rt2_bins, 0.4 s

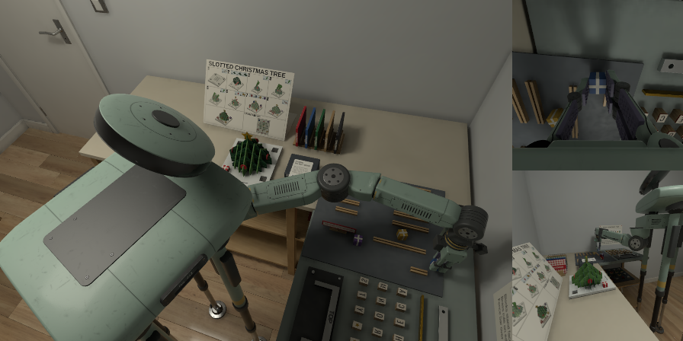R 559 -601 59, 0 0 -100, -92 -40 0, 25. Base. Camera -85 -498 1097, 45 45 -77, 63 -77 -9

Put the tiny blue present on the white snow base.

0 132 185 164 127 130 126 218 128 128 128
